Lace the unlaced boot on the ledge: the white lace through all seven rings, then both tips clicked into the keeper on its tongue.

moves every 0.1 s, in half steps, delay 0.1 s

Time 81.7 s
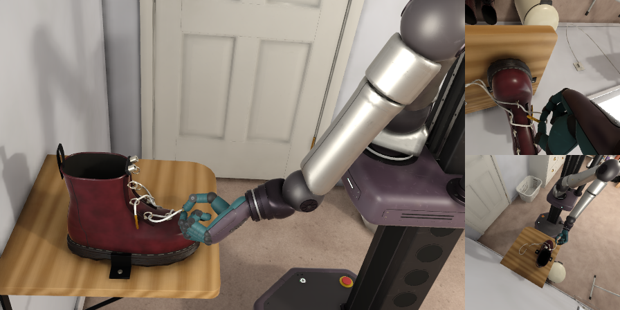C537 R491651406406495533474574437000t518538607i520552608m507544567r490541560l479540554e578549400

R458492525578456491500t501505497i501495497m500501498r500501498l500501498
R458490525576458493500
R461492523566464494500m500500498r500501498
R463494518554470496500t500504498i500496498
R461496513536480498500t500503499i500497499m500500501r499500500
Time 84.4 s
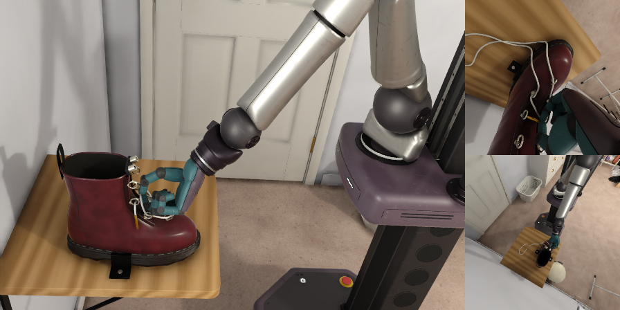C537 R472649410403515482519595476000t517538607i519552609m506544567r490542560l479540554e562538430

hold
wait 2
R500500506500502500500
R501500510500504500500
R499502514
R499502518500504500500
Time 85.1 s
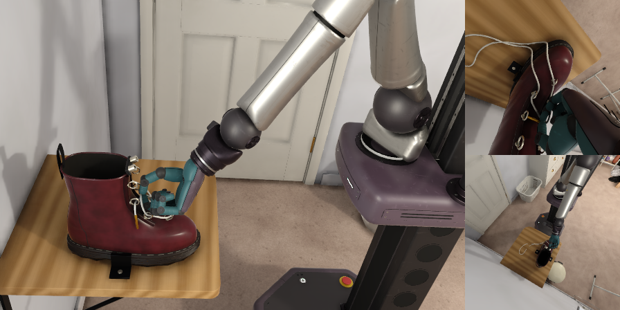C537 R472649410403515483519595476000t517538607i519552609m507544567r490541560l479540554e562538430

R497504522
R498504524
R496504524
R496504524
hold
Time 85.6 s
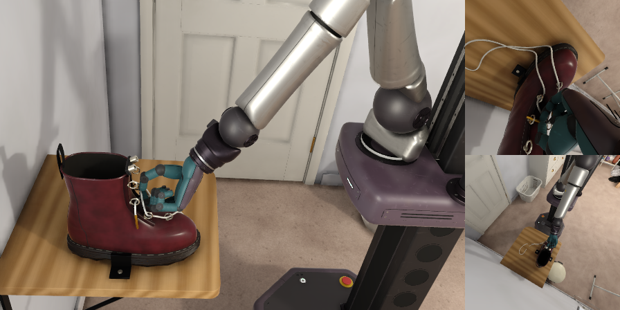C537 R471650414402515485518595475000t517538607i519552609m507544567r490541560l479540554e561539431

hold
hold
R502498504
hold
hold
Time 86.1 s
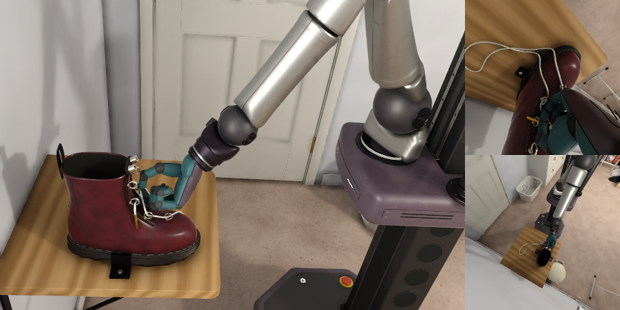C537 R470651416402515485518595475000t517538607i519552609m507544567r490541560l479540554e560539432

hold
hold
hold
hold
hold
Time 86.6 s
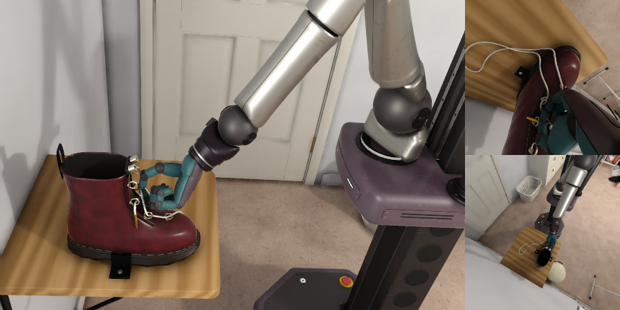C537 R470651416402515485518595475000t517538607i519552609m507544567r490541560l479540554e560539432

hold
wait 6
Rt501503499m500499501l500500501
Rt501501499i500499499m499499502r500500501
Rt501498500i499505499m499499505r500499503l500500502
Rt501495500i499508499m500500506r500499505
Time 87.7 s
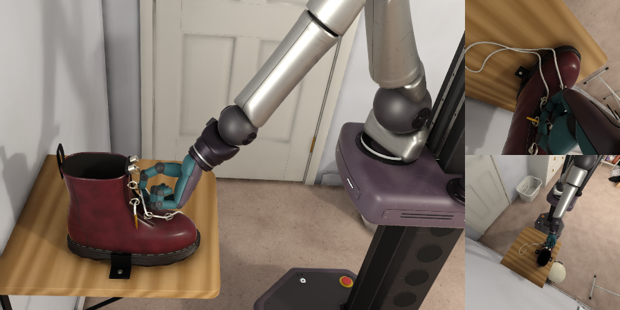C537 R470651416402515485518595475000t517538607i519552609m507544568r490541561l479540555e560539432

Rt501495500i499508500l500500502
Rt501495501i499505500r500500502l500500502
R500498502500500500500t501495501r500500501
Rt501495501
R498496502l500500501
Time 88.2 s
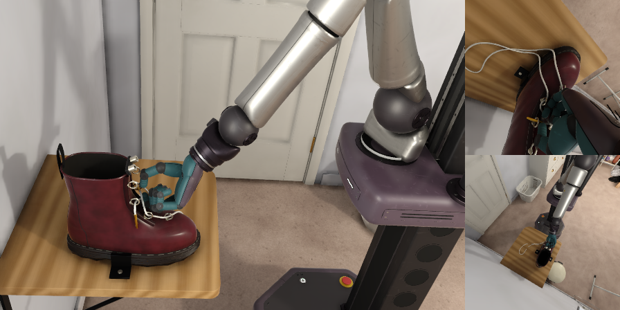C537 R471651416402515485518595475003t517535606i518561608m507543574r490540565l478540558e560539432

Rt502495501
R498494502
R500494502l501499501
hold
R500496502
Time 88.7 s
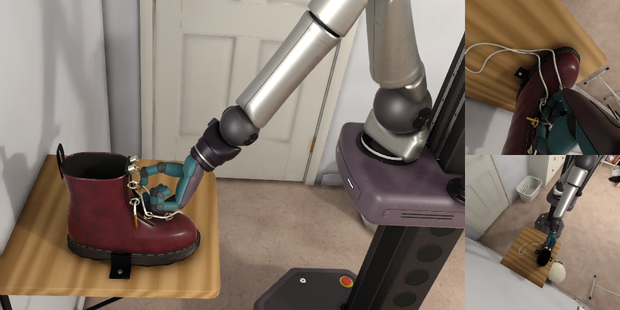C537 R471651416402515485518595476006t518531606i518561608m507544574r490540566l478540559e560539431

R502498502
R510496503t500499501
R520494505e509492509
R530494506t500501500
R533494508t499503499
R524496504
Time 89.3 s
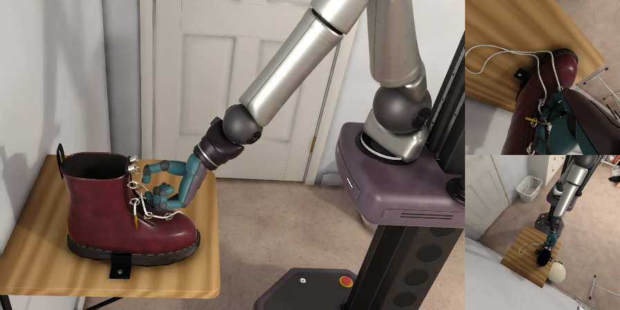C537 R473650417402515485518595475007t518530607i518561608m507544574r490540566l479539560e562538432

hold
Rt500501500
hold
hold
R503498510500486498500t500499500
R501500516500472498500
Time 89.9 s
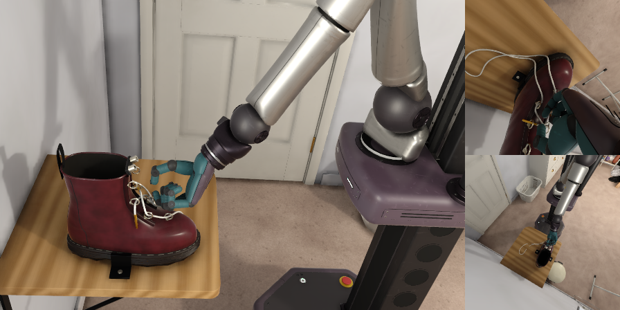C537 R476650417402515485519595475004t518533606i518561608m507544574r490540566l479539560e563537432

R498500524500458496500
R494498526498450496500
R492496529498444496500
R488498527500440496500e468514586
R484502525500436494500e463522550
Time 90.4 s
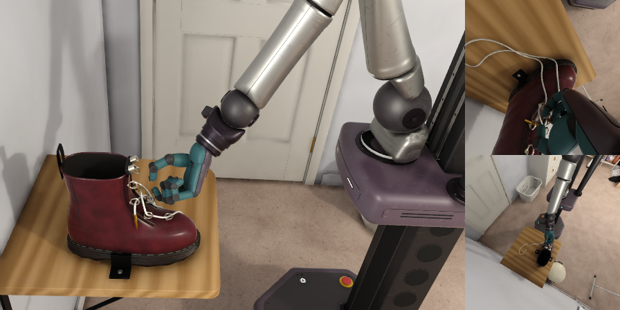C537 R476650419408517464526595480005t518532606i518561608m507544574r490540566l479539560e557536451

R479508521502434494500
R475510518501434492500
R473512510502442494500
R474512496502460494500
R477510483
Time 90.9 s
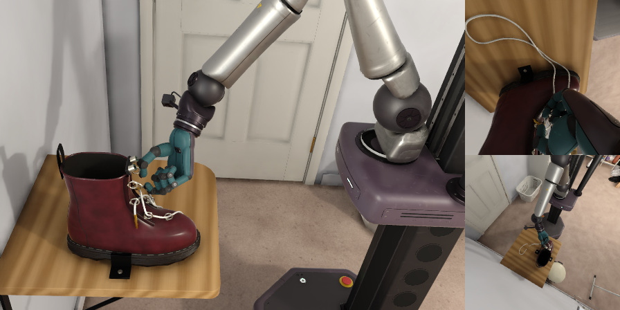C537 R471651422435520426535593494005t518532606i518561608m507544574r490540566l479539560e549542458

hold
hold
R500500496
hold
hold
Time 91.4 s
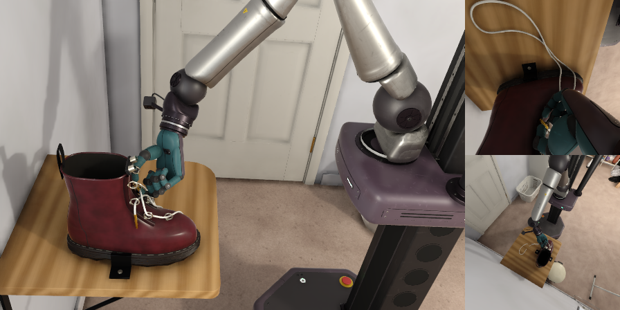C537 R468652419443521421537593498005t518532606i518561608m507544574r490540566l479539560e545545457

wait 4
R502498500
hold
Ri500501500
hold
hold
Rt500505500i500496500
R502500502500498502500
Ri500496500
Ri501495500
hold
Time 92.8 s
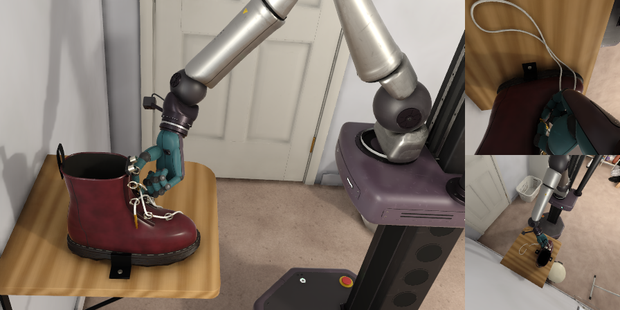C537 R469652419443521420537593498000t518537606i518558608m507544574r490540566l479539560e545545457

Rt500501500i501495500
Rt500497500i500499500
Rt500500499i500499499m500500499r500500499l500500499
Rt500503498i500498498m500500497r500500497l500500497
Rt501505498i501496498l501500497
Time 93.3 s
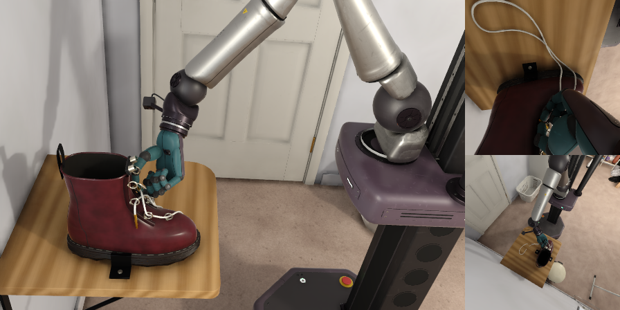C537 R469653419443521420537593498000t517535606i519554608m507544574r490540566l479539559e545545457

Rm500500497r500500497
R502498502500500498500m500500497r500500497l501501498
R502500502497500490500t500503499m500500497l500500498
R500502504495500482500m500500497r500500497l500500498
R500504506490498475500i500496498m500500497r500500497l500500498
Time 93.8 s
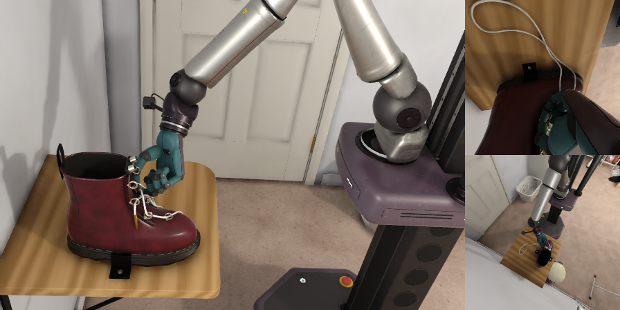C537 R469653419443521420538593498000t518537606i520553607m507544569r490540561l479540555e545545457

R501504508490498471500m500500497l500501498
R501504508490498469500
R501504508490498469500t501504498m500501498r500501498l500501498
R501504508490498469500
R499504510490496469500
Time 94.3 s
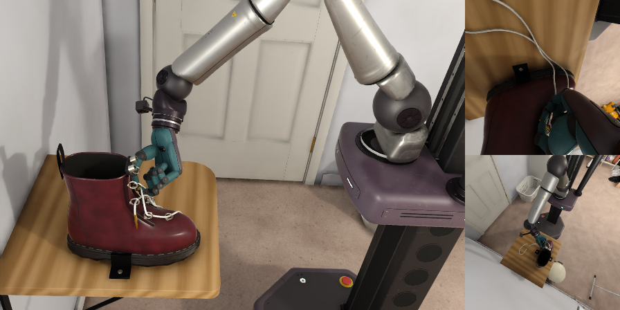C537 R468654420449527418555583493000t518537606i519552607m507544565r490540558l479540553e541549456

R499504508490498469500t500504498m500500499r499502499l500501500
R501504508488496469500
R500506506490498471500
R502504506490498473500
R502504504490498475500
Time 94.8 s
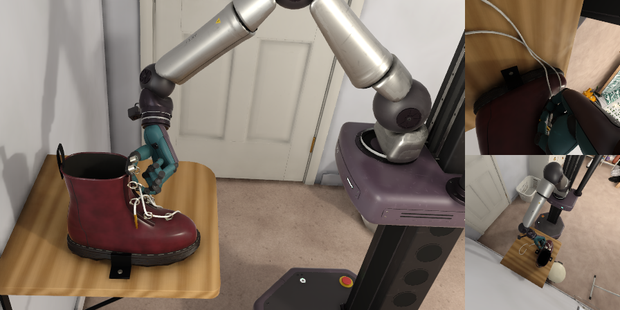C537 R468655421457531415572569489000t518537606i519552607m507545564r490542557l478542552e535556457

R504504504490498475500
R504502504490498475500
R504502504492498474500
R504502502492498476500
R506504502492498476500
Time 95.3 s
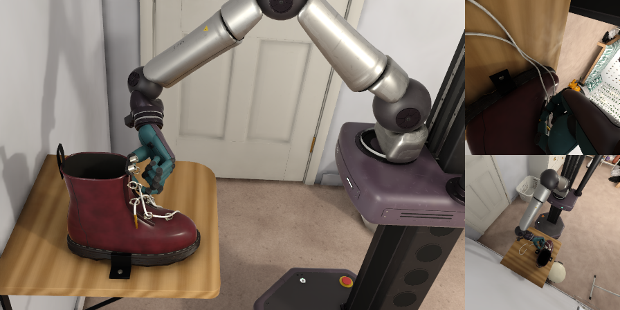C537 R469656422464533413583554486000t518537606i519552607m507545564r490542557l478542552e530562459

R504504502490498477500
R504504502490498477500
R504502502490498477500
R504502502492498474500
R506502502492498474500
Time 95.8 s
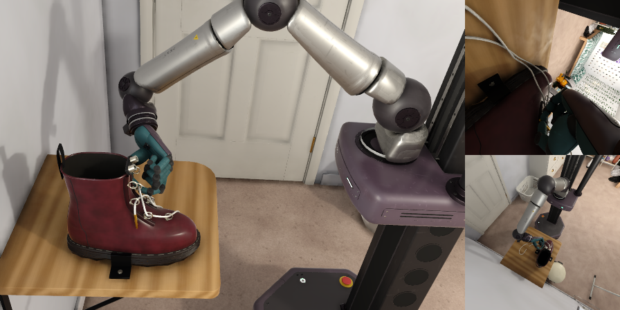C537 R470657422470534411591539484000t518537606i519552607m507545564r490542557l478542552e526568460

R504504502492498476500
R506504504490498477500
R504504504490498477500
R504504504490498475500
R504504502492498474500
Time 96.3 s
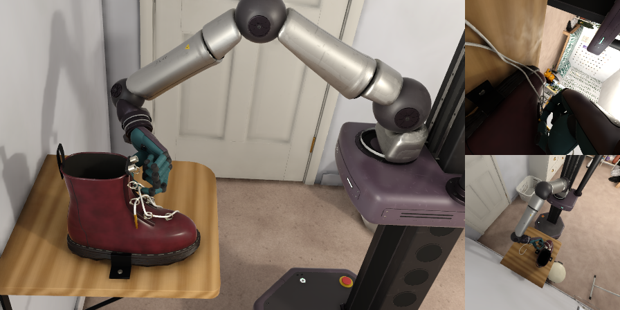C537 R471658422477533408596522484000t518537606i519552607m507545564r490542557l478542552e523575462

R506504502492498476500
R506504502492498476500
R506504502492498476500
R504504502490498477500
R504504502490498475500e490546525
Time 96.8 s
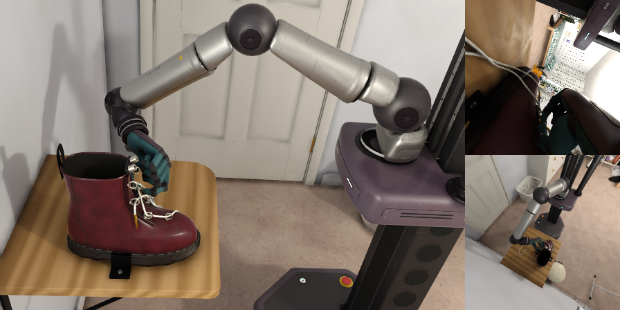C537 R471659422484532407599506485000t518537606i519552607m507545564r490542557l478542552e520583464

R504504502490498477500e490548535
R506504504492498476500
R504504504493498478500e494544528
R504502502495498484500
hold
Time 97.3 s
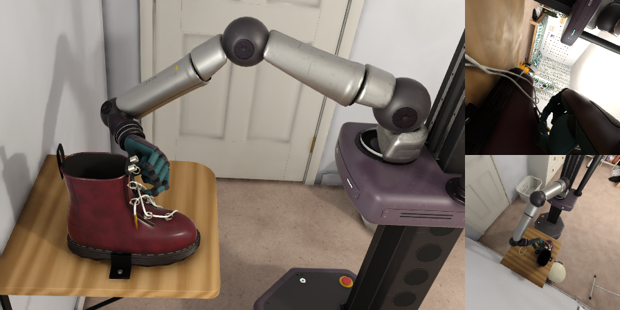C537 R472660422491528405598487486000t518537606i519552607m507545564r490542557l478542552e518591469

hold
hold
hold
Rt500503499
Rt500501500i500499500
Rt500499500i500501500
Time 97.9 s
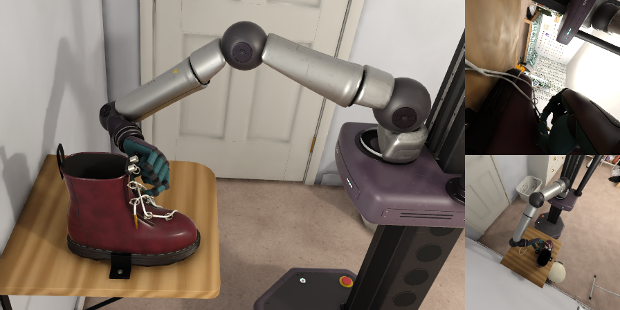C537 R472660423492527404598483487000t518537606i519552607m507545564r490542557l478542552e518593470

Rt500497500i500503500
Rt500495500i499505500
Rt500494501i499508500m500499505r500500502l500500502
Rt500497500m500500506r500498506l501498505
Rm500500506l500499503
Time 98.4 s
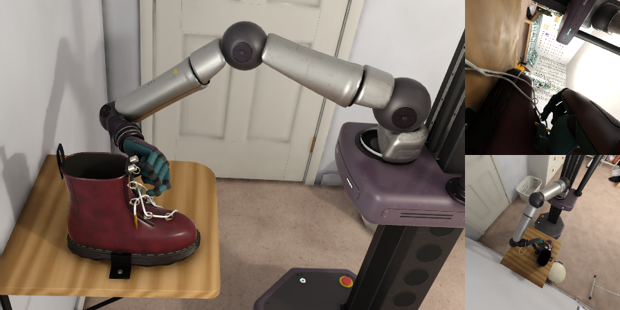C537 R472660423492527404598483487002t517534606i519556608m507544564r490542557l478542552e518593470

Rt500501500m499500506r500499502l501497504
Rr500500502l501498503
Rr500500502
hold
R502496502m500500501r500500502l500501501
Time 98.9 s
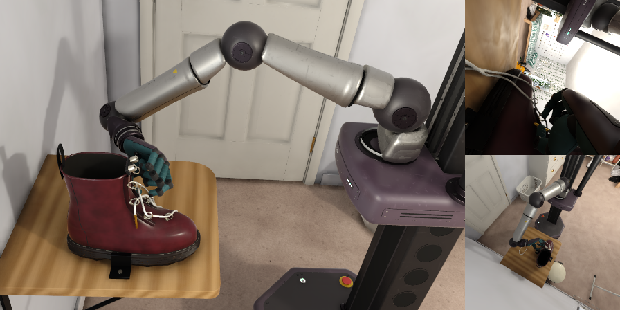C537 R472660423492527404598483487005t517532607i518562608m506543573r490540563l479538558e518593470

R500490502504502502500r500500502
R498480502510506507500l500501501
R495472492517508513500
R495466482521510517500
R494476474519508513500
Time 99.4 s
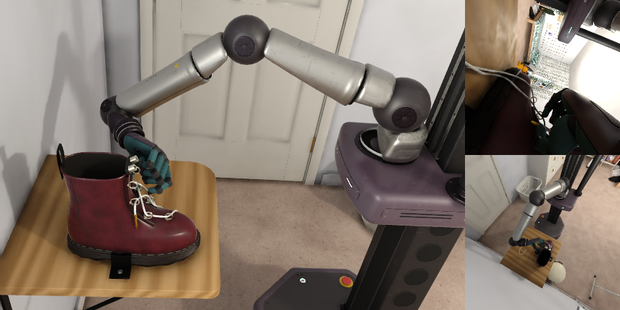C537 R472659423490530405598485485005t517532607i518562608m506543574r490540566l479539559e519589470

R494486474513506509500
R497496482
R499498490
hold
hold
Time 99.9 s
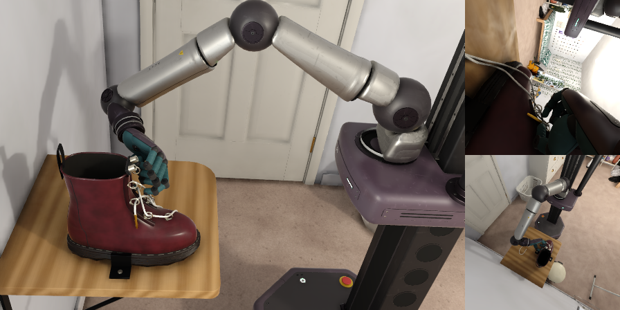C537 R470655419483538409598494480005t518533606i518562608m506543574r490540566l478539559e521581466

hold
R502502498502500500500t500499501
R502504500
hold
Rt500498501
R500504498
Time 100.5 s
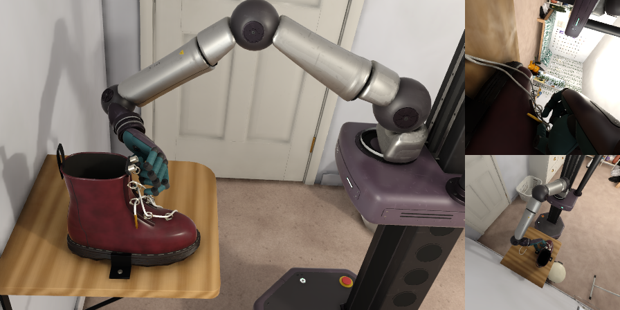C537 R470656419483539409598494479004t517533606i518562608m506543574r490540566l478539559e521580466

hold
hold
Rt500497502
R502500498t500502501i500495500
Rt500503501
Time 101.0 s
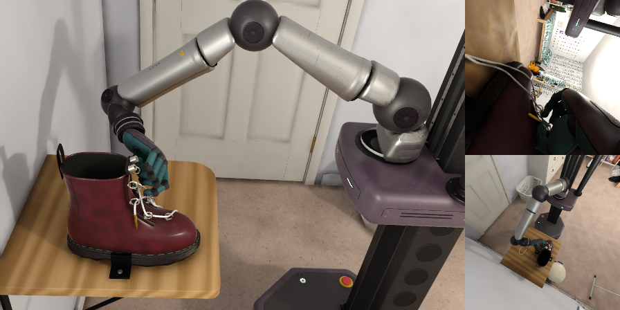C537 R470656419483539410598494479004t517533605i518562608m506543574r490540566l478539559e521581466

hold
Rt500502501i500495500
Ri500495500
Rt500501501i501495500
Rt500496500i501495499
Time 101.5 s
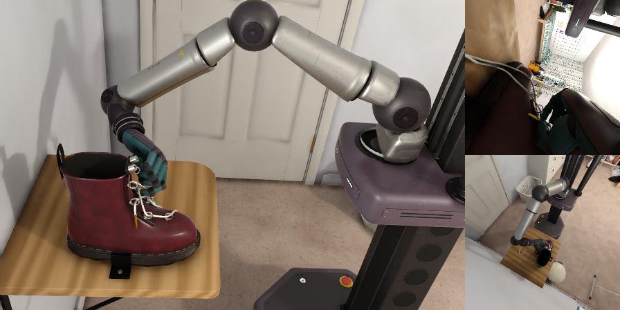C537 R470656419483539410598494479000t517537606i519555608m506543574r490540566l478539559e521581466

Rt500499500i500497499
Rt501503499i501496497m500500497r500500498l500500498
Rr500500497l501500497
Ri501496498m500500497
Rm500500497r500500497l501501497
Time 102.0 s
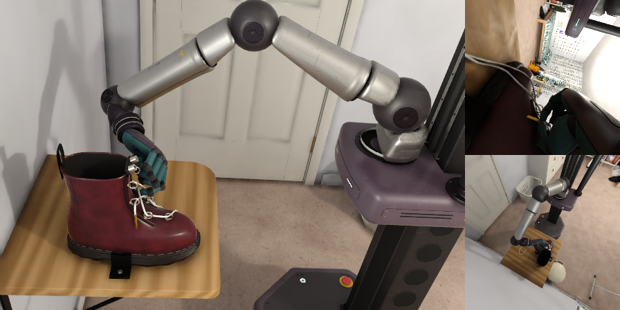C537 R470656419483539410598494479000t518537605i520552608m506543571r490540563l479539557e521581466

R504500502500500498500t500503499m500500497r500500497
R509492513500504494500t500504499m500500497l500500498
R514486525501510486500m500500497r500501497l500500498
R524480529506522470500m500500497l500500498
R531478522509534451500r500501498l500501498
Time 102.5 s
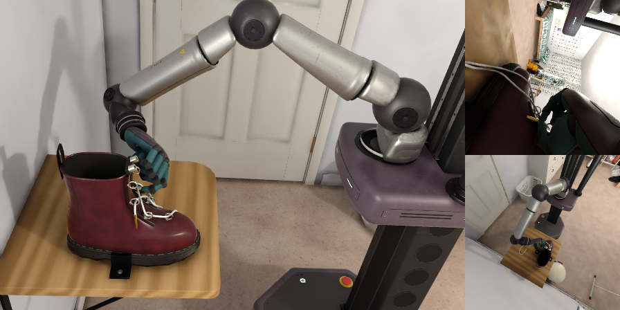C537 R471655421482540410597490476000t518537606i519552608m506544567r490541559l479540554e521580467

R537476514512544439500t500502499i500497498m500501499r500501499
R539476510512552433500m500501501r500501500l500500501
R541476507514558431500r500500501
R540478505514562433500m500500502r500500502
R540478503514566437500e552420503
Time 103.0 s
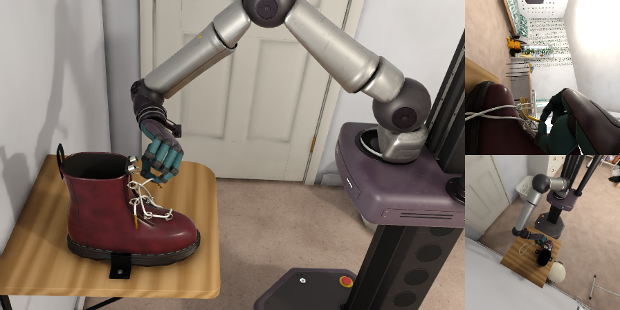C537 R478651424475557422572457446000t517537606i519552608m506544566r490542559l478540554e527569469

R540478505514568441500
R540478505512572445500
R538480506513574449500t501504499i501496498r500500499
R538480504513578455500m500500499l501500499
R538480502513582461500m500500498r500500498
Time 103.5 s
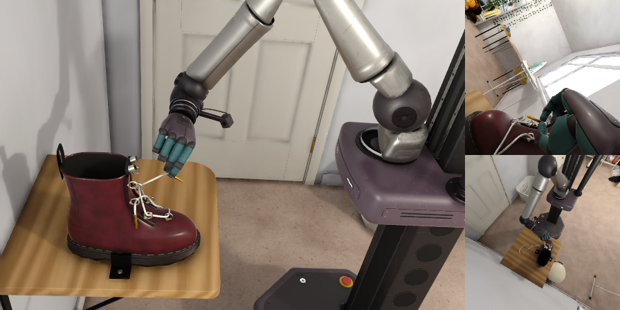C537 R484648425468573440524445420000t517537606i519552608m506544567r490542560l478540554e539552468

R538480502512586467500
R538480502508588475500t500504498l500501499
R530482498505588486500
R520486493502586494500
R505490490498582504500i501495497
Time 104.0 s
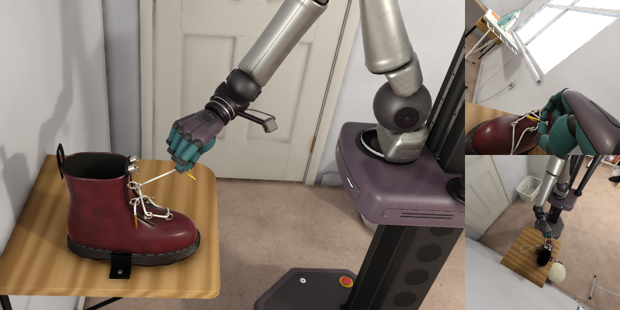C537 R490644426456584470459451423000t517538606i519552608m506544565r490542558l478541552e558536461

R495492486493578512500
R485494483485574523500
R477496481478570537500
R471498484473562552500
R467500486468550564500e366608419
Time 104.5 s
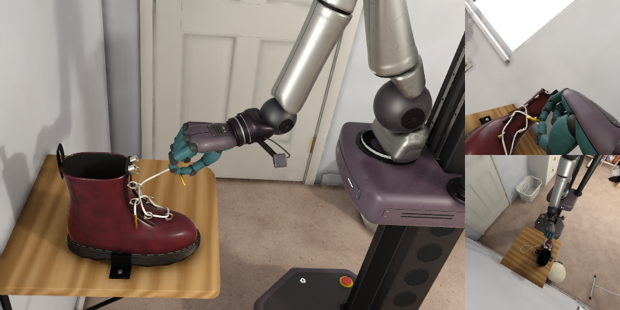C537 R488643422438578488435441453000t517538606i520552608m506544565r490542558l478541552e561534451

R467500488465536574500
R469500486463520581500
R477508489467510574500e392660407
R486508495476502560500e456632351
R492504495485496545500e514608313
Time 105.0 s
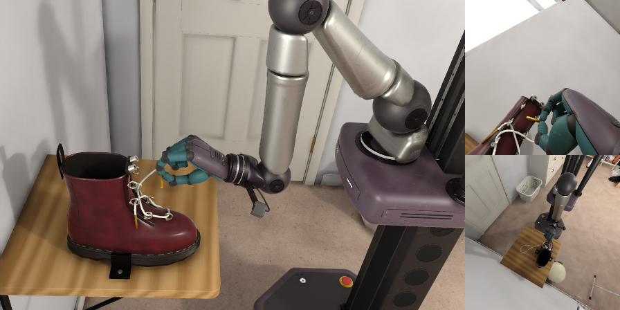C537 R480642420407536492465407487000t517538606i520552608m506544565r490542558l478541552e535559436

R493494490488494537500e546594313
R493490490490494533500e554592342
R491490493490494531500e550592372
R491494493492494529500e544592399
R488496493490492535500e540608409
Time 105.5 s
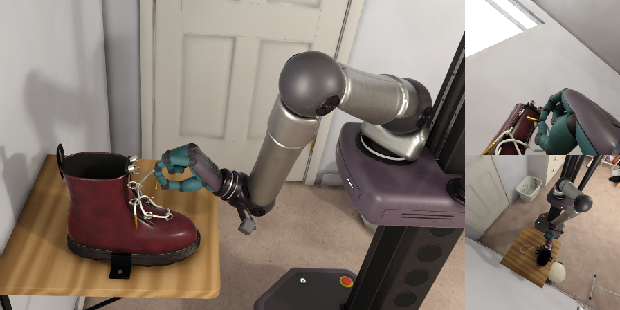C537 R478641418402513487488401493000t517538606i520552608m506544565r490542558l478541552e540578404

R481498491489490541500e541630417
R473498492490490537500e536618434
R465494492e531588454
R472492496497496512500e522552472
Rt501502499i500497498
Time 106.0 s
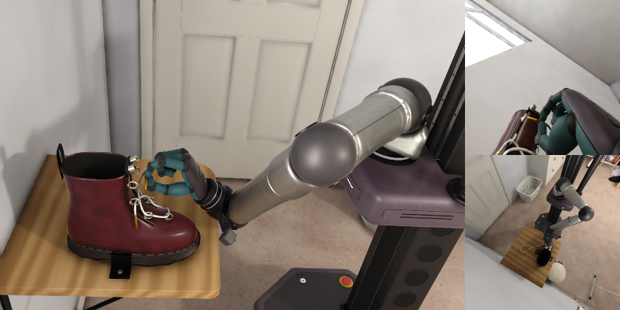C537 R473640416402492481508400498000t517538606i520552608m506544565r490542558l478541552e548600389

R494498500m500500501r500500501l500499501
Rt500502499m500500502l500499502
Rr500500502
R500498502500502500500
hold
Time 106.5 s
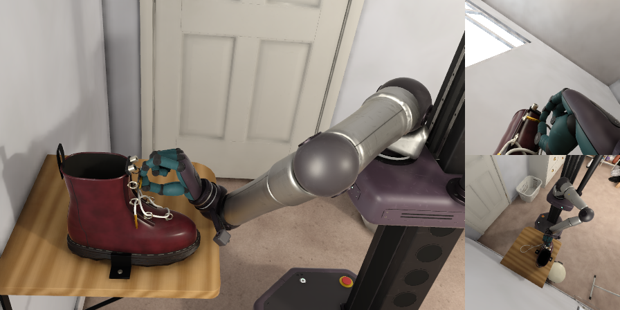C537 R471640416402490481510401499000t517537606i519552608m506544567r490542559l478540554e549603387

hold
R502498506500504500500e506504496
R503496510502508502500e515508487
R506494506508524503500e538516471
R508490499512542505500e563514456
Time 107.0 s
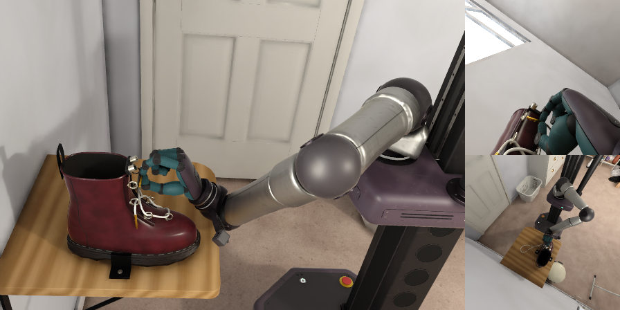C537 R471639417402490484511401498000t517537606i519552608m506544567r490542560l478540554e550603387

R508486493514552505500e581520449
R503484492514552505500e571510457
R502488494510538503500e548502473
R500492498e521498489
Re510502495
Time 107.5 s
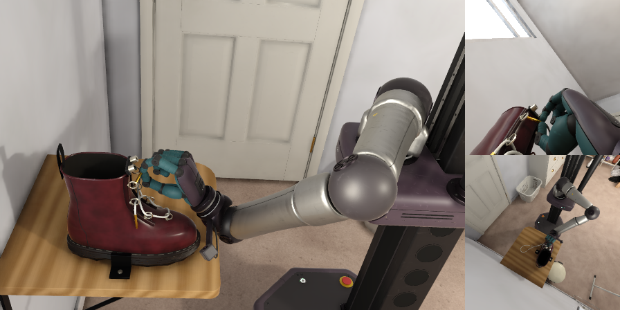C537 R471637417402487512511402485000t517537606i519552608m506544567r490542560l478540554e562606379

hold
R502498502
hold
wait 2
R500500498
R498500494500498500500
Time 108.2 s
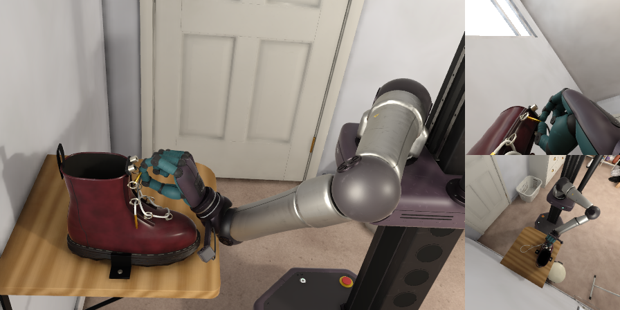C537 R471637417402487514511402484000t517537606i519552608m506544567r490542560l478540554e563606378

R497502490500492498500
R495502486502486498500
R495502484502480496500
R495504484502476496500
R495504484502474496500
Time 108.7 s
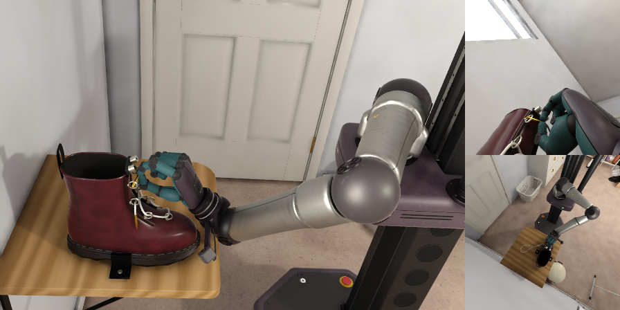C537 R470637414401488508511402484000t517537606i519552608m506544567r490542560l478540554e563607378

R495504486502474496500
R497502490502482498500
R498500494
hold
Rt500503499i500497498
